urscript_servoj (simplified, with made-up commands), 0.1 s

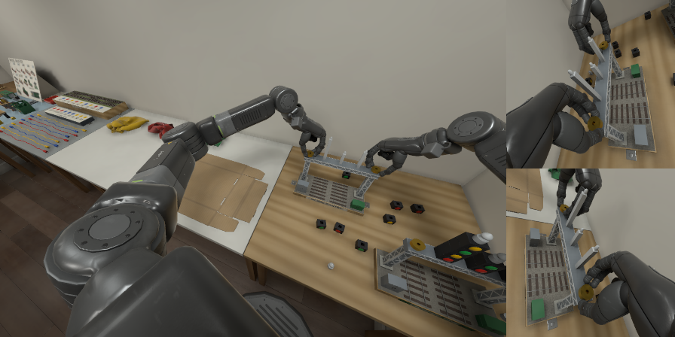R joints 89 11 -82 47 107 -62 -37, 629 9 167, -6 5 -100, 38 92 2, 28, tips 15 26 124, 24 68 125, 6 68 125, -10 40 66, -22 39 59. L joints 72 47 -59 85 87 -66 -15, 572 213 168, -3 -7 -100, -69 72 -3, 15, tips 19 -30 124, 25 -61 126, 6 -59 124, -10 -41 57, -22 -40 52. Torso joints 258. Base. Head 40 43. Camera 92 55 588, 51 47 -73, 64 -77 -5
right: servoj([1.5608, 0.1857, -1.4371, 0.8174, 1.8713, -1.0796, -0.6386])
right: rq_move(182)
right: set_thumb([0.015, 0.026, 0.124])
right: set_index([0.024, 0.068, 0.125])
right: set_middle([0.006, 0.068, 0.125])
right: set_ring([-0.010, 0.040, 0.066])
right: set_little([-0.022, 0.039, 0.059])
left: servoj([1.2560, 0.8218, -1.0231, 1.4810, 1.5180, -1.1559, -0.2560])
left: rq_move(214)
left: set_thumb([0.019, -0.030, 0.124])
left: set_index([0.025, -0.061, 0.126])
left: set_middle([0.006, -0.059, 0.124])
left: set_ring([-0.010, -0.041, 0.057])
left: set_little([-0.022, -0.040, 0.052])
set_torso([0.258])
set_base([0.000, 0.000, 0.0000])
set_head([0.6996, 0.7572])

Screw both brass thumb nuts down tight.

right: servoj([1.5608, 0.1851, -1.4369, 0.8159, 1.8716, -1.0799, -0.6394])
right: rq_move(181)
right: set_index([0.024, 0.067, 0.125])
right: set_little([-0.021, 0.039, 0.059])
left: servoj([1.2557, 0.8204, -1.0230, 1.4795, 1.5185, -1.1577, -0.2574])
left: rq_move(253)
left: set_thumb([0.017, -0.041, 0.121])
left: set_index([0.023, -0.054, 0.124])
left: set_middle([0.006, -0.056, 0.123])
left: set_ring([-0.011, -0.041, 0.057])
left: set_little([-0.021, -0.041, 0.051])
set_base([0.000, 0.000, 0.0002])
set_head([0.6972, 0.7572])
